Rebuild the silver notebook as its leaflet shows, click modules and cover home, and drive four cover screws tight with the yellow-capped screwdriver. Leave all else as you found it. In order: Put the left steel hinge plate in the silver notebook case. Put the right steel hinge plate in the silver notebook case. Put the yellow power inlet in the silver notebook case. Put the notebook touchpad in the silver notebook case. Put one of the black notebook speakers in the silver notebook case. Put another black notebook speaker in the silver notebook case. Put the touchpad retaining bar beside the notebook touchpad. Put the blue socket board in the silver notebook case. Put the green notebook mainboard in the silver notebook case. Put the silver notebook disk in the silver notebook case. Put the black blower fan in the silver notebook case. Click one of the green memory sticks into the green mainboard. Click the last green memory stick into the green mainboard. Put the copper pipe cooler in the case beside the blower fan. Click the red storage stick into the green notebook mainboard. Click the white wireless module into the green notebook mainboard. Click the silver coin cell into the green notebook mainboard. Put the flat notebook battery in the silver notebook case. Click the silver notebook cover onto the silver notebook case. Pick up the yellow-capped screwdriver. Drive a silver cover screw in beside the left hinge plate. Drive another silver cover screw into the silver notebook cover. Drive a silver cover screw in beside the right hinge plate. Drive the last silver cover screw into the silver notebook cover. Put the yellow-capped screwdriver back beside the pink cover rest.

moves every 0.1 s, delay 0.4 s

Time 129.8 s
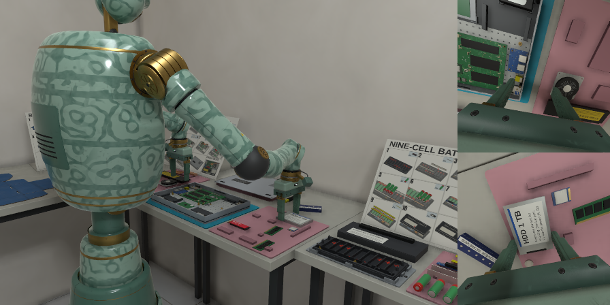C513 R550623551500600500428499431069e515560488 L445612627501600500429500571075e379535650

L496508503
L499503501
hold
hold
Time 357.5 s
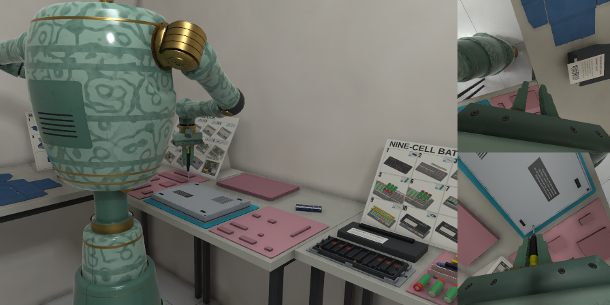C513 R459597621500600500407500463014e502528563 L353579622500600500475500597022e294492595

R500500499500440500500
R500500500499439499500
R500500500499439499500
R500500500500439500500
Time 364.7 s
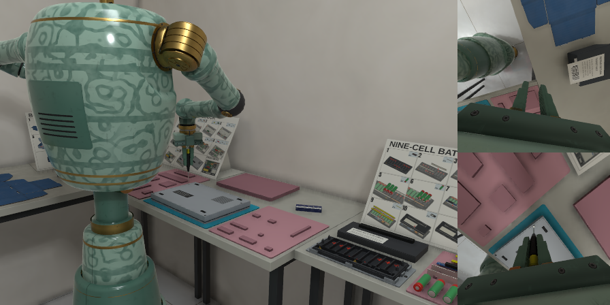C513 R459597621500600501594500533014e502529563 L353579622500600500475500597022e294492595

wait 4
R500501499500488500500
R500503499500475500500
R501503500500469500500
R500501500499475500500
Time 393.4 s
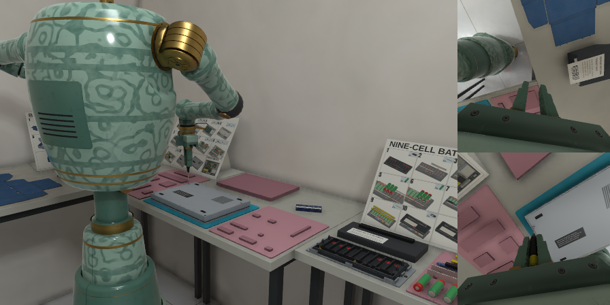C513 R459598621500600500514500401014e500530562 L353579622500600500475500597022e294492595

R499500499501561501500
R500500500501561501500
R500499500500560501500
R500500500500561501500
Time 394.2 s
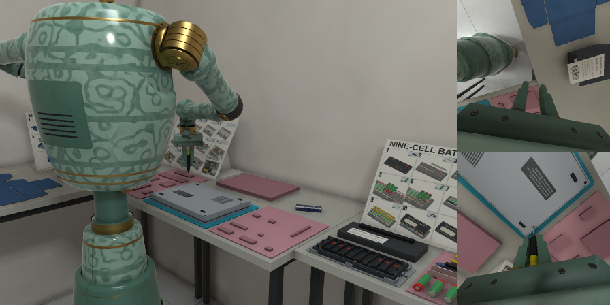C513 R459598621499600500400499507014e500532562 L353579622500600500475500597022e294492595

R499500500500561500500
R500500500501556500500
R500499499501536500500
R500499499500514500500
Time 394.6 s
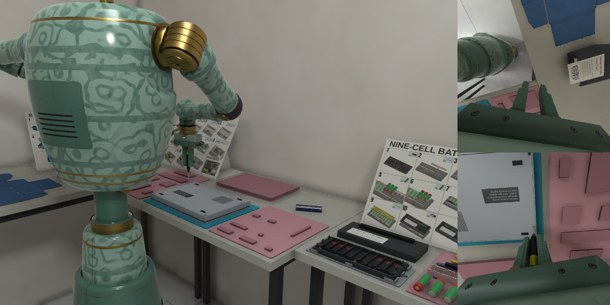C513 R459598621500600499434500575014e500532562 L353579622500600500475500597022e294492595

R500500500
hold
hold
hold
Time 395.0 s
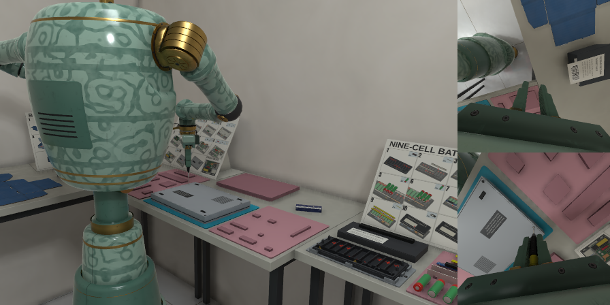C513 R459598621500600499483500598014e499533561 L353579622500600500475500597022e294492595

hold
hold
R500498499500476499500
R500497499500451499500
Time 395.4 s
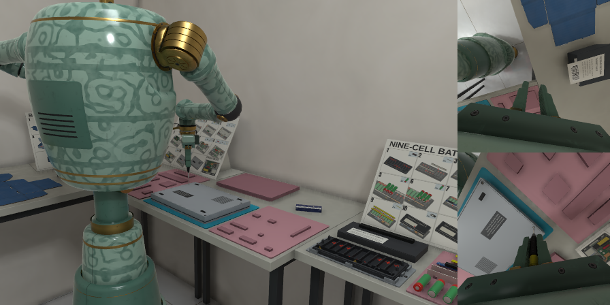C513 R459598621500600499483500598014e499533562 L353579622500600500475500597022e294492595

R500497499500440500500
R500498499500440500500
R501499499499440500500
R501499500499440500500
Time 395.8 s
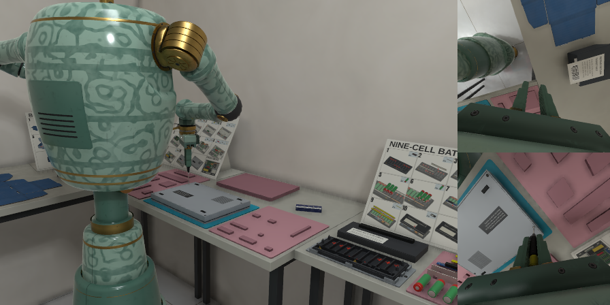C513 R459598621501600500451500587014e499532562 L353579622500600500475500597022e294492595

R500499500499439500500
R501500500500439500500
R501500500500440500500
R501500500500439500500
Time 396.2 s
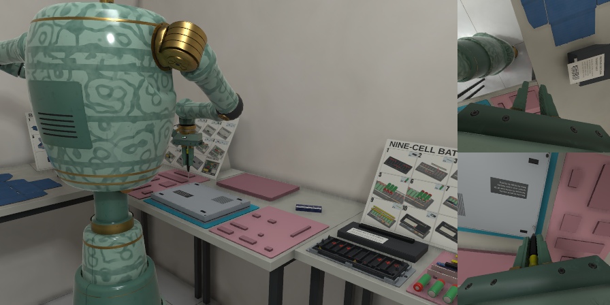C513 R459597621500600500401500517014e500531562 L353579622500600500475500597022e294492595

R500500500499439499500
R500500500499443499500
R499499500500464500500
hold
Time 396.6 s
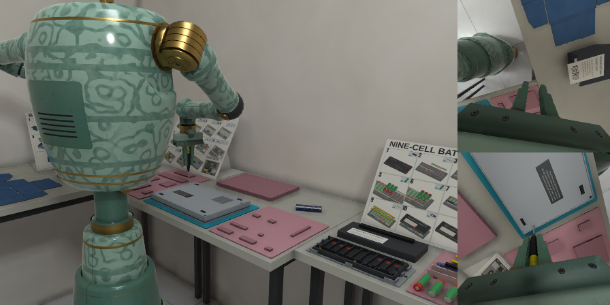C513 R459597621500600500425500434014e501531562 L353579622500600500475500597022e294492595

hold
R501500499500500500500
hold
hold
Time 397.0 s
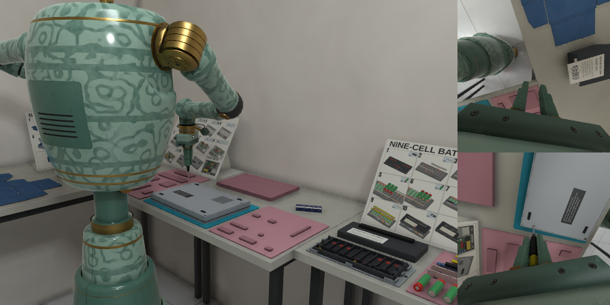C513 R459597621500600500470500405014e500531562 L353579622500600500475500597022e294492595

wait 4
R499499500500475500500
R499500500500450500500
R500500500500440500500
R500500500500440499500
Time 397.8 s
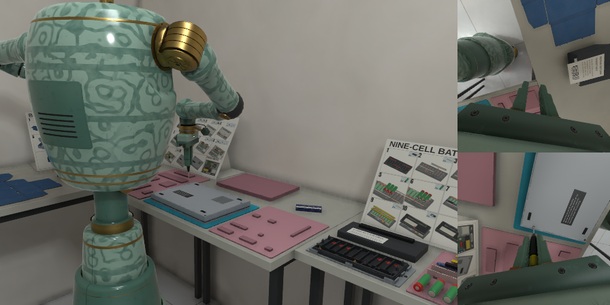C513 R459597621500600500470500405014e501531562 L353579622500600500475500597022e294492595

R500500500500439499500
R500500500500439500500
R500500500500440500500
R500500500500440500500
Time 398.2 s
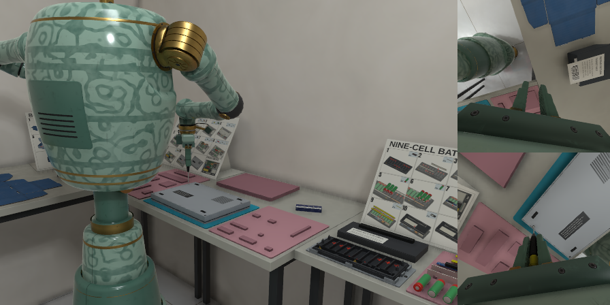C513 R459598621500600500537500407014e500531562 L353579622500600500475500597022e294492595

R500500500500439500500
R500500500500439500500
R500500500500439500500
R500501500500447500500
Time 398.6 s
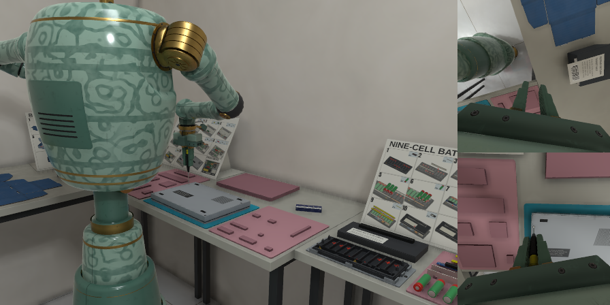C513 R459598621500600501598500480014e501530562 L353579622500600500475500597022e294492595

R500501499499489500500
R500500499499533500500
R500500500500556500500
R500500500500560500500
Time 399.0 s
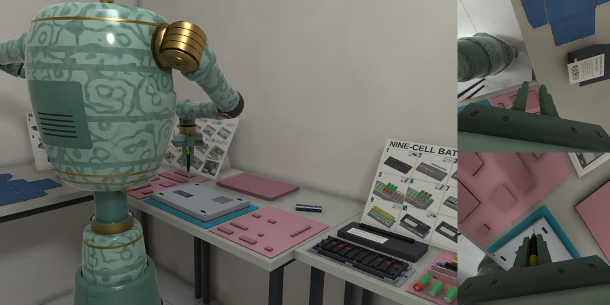C513 R459598621499600501579500561014e501530562 L353579622500600500475500597022e294492595

R500499500500561500500
R500499499500561500500
R501500499501560499500
R501500499501560499500e500498501
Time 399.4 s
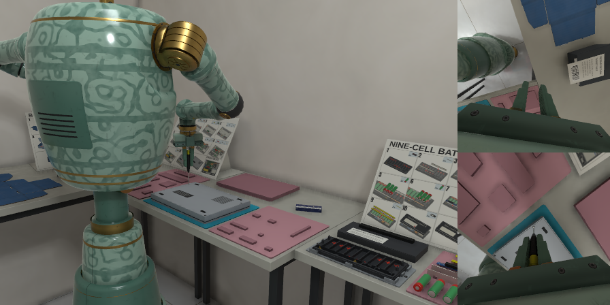C513 R459598621500600500599500512014e500530563 L353579622500600500475500597022e294492595

R500500499501561500500
R500499499501561500500
R500499499500561501500
R500500499500560501500
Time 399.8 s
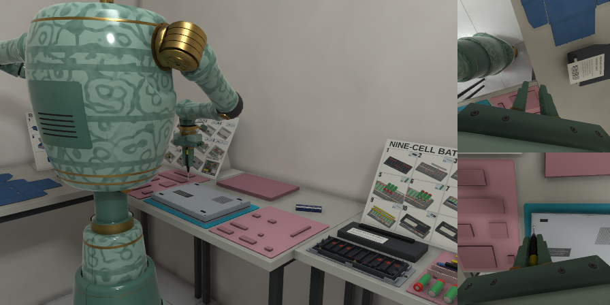C513 R459598621501600500572500431014e500531562 L353579622500600500475500597022e294492595

R500500499500561501500
R500500499501561500500
R500500500500561500500
R499499500500560501500
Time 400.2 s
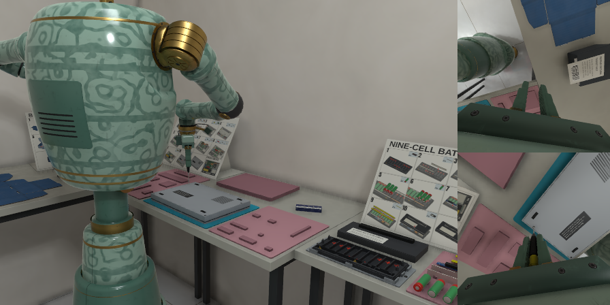C513 R459598621500600500491500400014e500531562 L353579622500600500475500597022e294492595

R499499500500561501500
R500500500500561500500
R500500500500561500500
R500500500500561500500e501499501
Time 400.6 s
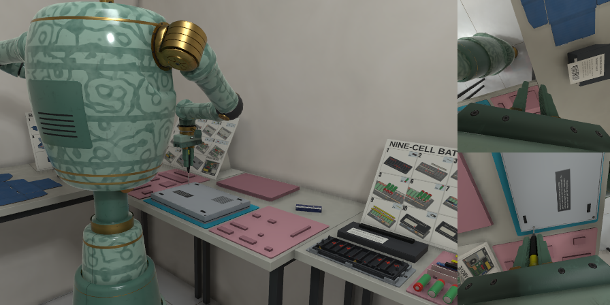C513 R459598621500600500412500453014e500532562 L353579622500600500475500597022e294492595

R500500500501561500500
R500499500501560500500
R500499499501560500500
R500500499500557500500
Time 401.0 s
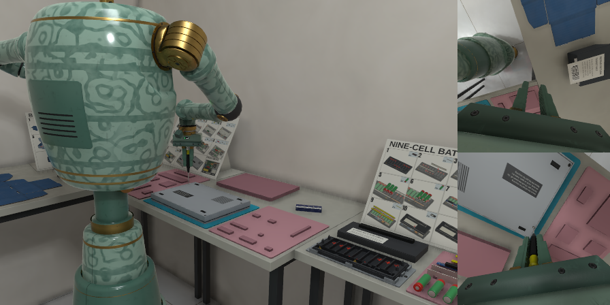C513 R459598621500600499404500529014e499532562 L353579622500600500475500597022e294492595

R500500500500536500500
R499500500500514500500
hold
hold
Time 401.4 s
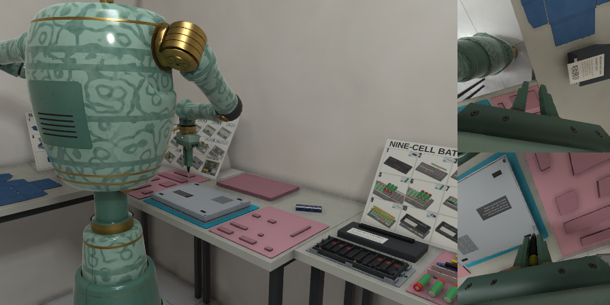C513 R459598621500600500461500592014e499533561 L353579622500600500475500597022e294492595

R500500499500500500500
hold
hold
hold
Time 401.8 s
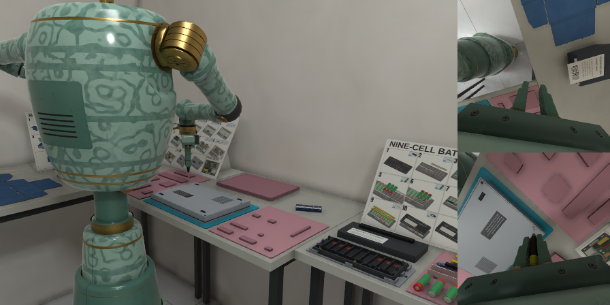C513 R459598621500600500483500598014e499533561 L353579622500600500475500597022e294492595

hold
R501499500500496500500
R501498500500476500500
R500498500500453500500
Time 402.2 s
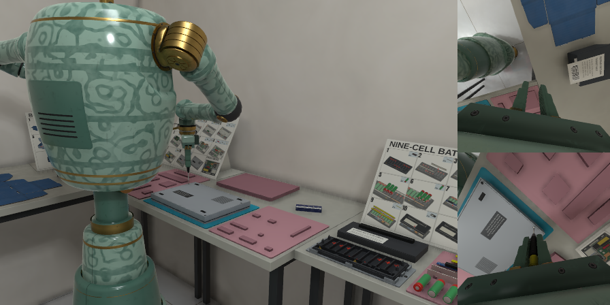C513 R459598621500600500483500599014e499533561 L353579622500600500475500597022e294492595

R500498499500442500500
R500497499500440500500
R500498499500439500500
R500499500499440500500
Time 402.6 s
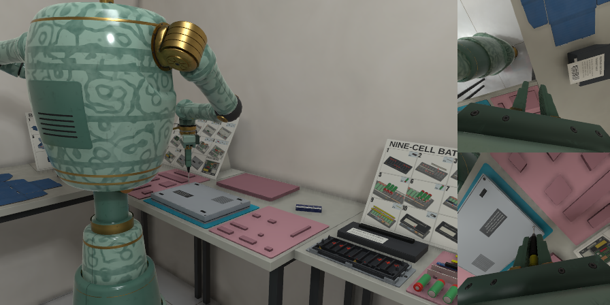C513 R459598621500600500460500592014e500533561 L353579622500600500475500597022e294492595

R501500500499440499500
R501499500500439499500
R500499500500439500500
R500500500499439500500
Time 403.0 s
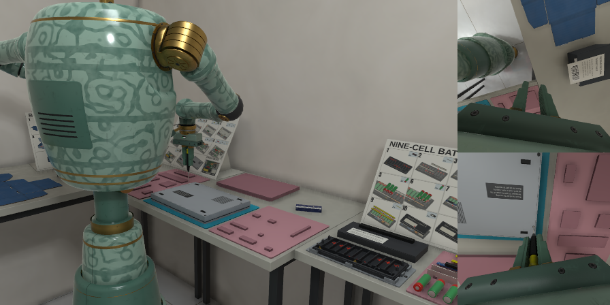C513 R459597620499600500404499528014e500532561 L353579622500600500475500597022e294492595

R500500500499439500500
R500500500500440499500
R500499500500440499500
R500499500500439500500
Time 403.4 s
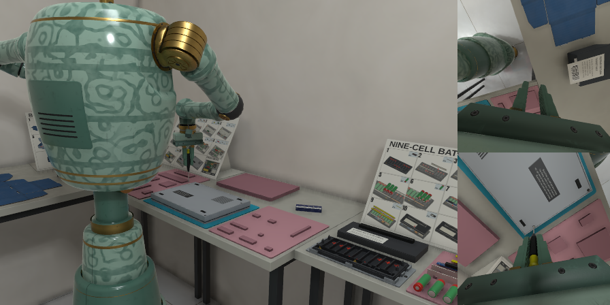C513 R459597621500600500418500443014e500531562 L353579622500600500475500597022e294492595

R500500500500439500500
R500500500500439500500
R500499500500439499500
R500499499500439500500
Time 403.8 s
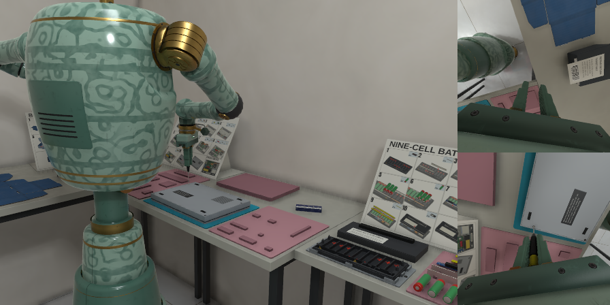C513 R459597621500600500503500400014e500531562 L353579622500600500475500597022e294492595

R500500499500439500500
R500500500500439500500
R500499500500440500500
R500499500499444500500
